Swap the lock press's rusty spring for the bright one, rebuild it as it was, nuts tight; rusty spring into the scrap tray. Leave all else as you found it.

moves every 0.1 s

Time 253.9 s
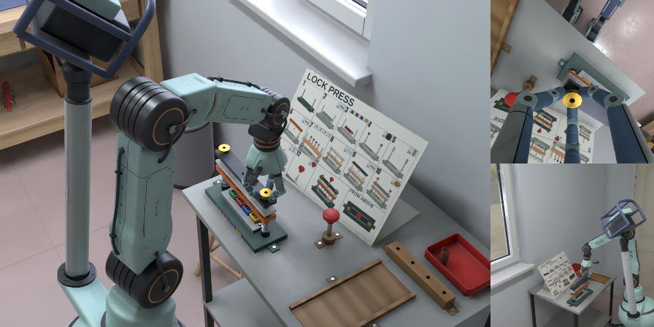C541 R512759522500600500437500578024t500480646i517509647m483510646e460657464

R500500500500559500500
R500500500501560500500
R500500500501559500500
R500500500501558501500
R500500500500559501500
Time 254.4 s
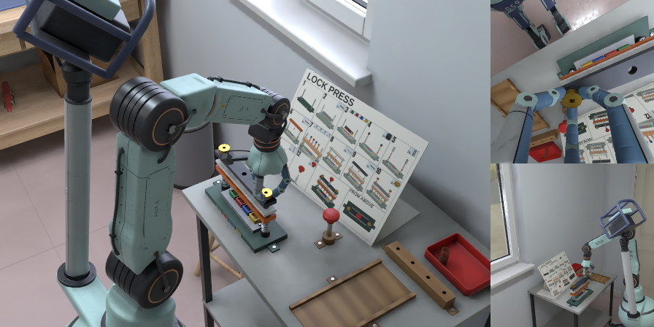C541 R512759522500600500550500586023t500480646i517509647m483510646e460657464

R500500500500559500500
R500500500500559500500
R500499500500558500500
R500500500500559500500
R500500500501559500500
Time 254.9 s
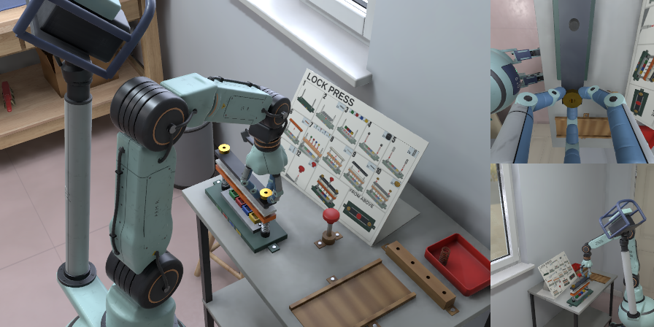C541 R512759522500600500600500494023t500480646i517509647m483510646e460657464

R500499500501559500500
R500500500500559500500
R500500500500559500500
R500500500500559500500
R500500500500559500500m512491493
